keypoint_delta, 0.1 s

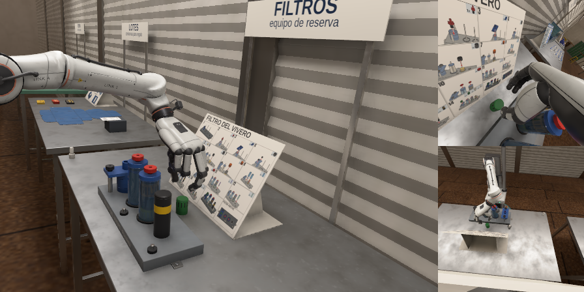R -70 393 899, 0 100 -1, 82 0 -57, 54, tips 21 29 176, 34 104 178, 9 104 178, -14 57 94, -30 55 85. Base. Camera 507, 3 29 96, 100 -9 0

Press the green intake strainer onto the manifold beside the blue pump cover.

R497522504497500507501501498t500500500i500500500m500500500r500500500l500500500 B500500500
